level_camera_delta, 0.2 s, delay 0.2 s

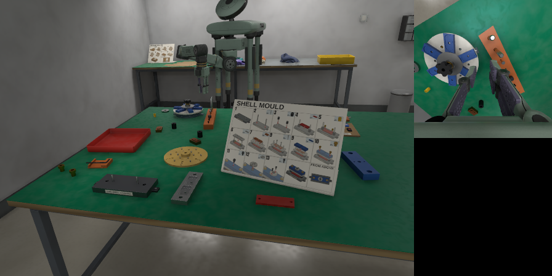R -45 381 1725, 0 100 0, 79 0 -61, 27. Base. Camera 552, -2 38 92, 100 5 0

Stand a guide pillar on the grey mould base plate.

R543507529500495500517
